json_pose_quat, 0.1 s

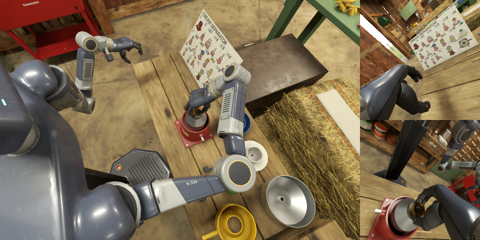R 475 -55 228, 1 0 -100, -85 53 -1, 30, tips 15 25 124, 24 70 125, 7 70 125, -10 40 64, -21 39 58. L 423 398 217, 26 0 -96, -96 0 -26, 60, tips 15 -9 124, 23 -84 126, 7 -84 125, -10 -40 66, -21 -39 59. Base. Camera 229 -263 864, 23 32 -92, 80 -60 -1
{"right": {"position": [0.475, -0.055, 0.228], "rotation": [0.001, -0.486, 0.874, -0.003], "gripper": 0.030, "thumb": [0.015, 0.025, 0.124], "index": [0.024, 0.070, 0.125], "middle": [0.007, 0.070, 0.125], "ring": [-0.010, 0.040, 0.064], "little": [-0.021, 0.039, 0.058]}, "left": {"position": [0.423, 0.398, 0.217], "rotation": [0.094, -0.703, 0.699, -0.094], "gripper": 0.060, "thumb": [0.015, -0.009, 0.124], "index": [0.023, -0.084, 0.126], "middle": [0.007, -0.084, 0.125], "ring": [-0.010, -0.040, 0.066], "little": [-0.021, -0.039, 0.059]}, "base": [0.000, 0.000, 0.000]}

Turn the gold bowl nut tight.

{"right": {"position": [0.475, -0.054, 0.228], "rotation": [0.001, -0.461, 0.887, -0.003], "gripper": 0.015, "thumb": [0.016, 0.038, 0.121], "index": [0.023, 0.063, 0.124], "middle": [0.006, 0.064, 0.123], "ring": [-0.010, 0.040, 0.061], "little": [-0.020, 0.040, 0.055]}, "left": {"position": [0.422, 0.398, 0.217], "index": [0.023, -0.085, 0.126], "middle": [0.006, -0.084, 0.125]}}
